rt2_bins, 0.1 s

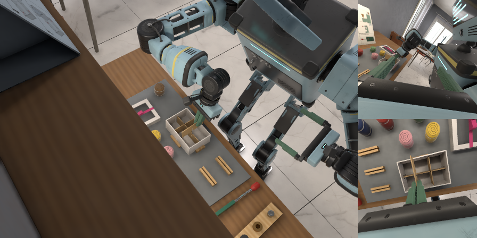R 440 -62 109, 24 -5 -97, -16 -99 1, 1. L 354 220 310, -1 -100 -7, -94 -2 34, 110. Camera 1011 357 1232, -40 -36 -84, -70 71 3

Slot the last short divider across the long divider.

0 128 128 126 128 128 128 255 128 128 128 128 128 128 0
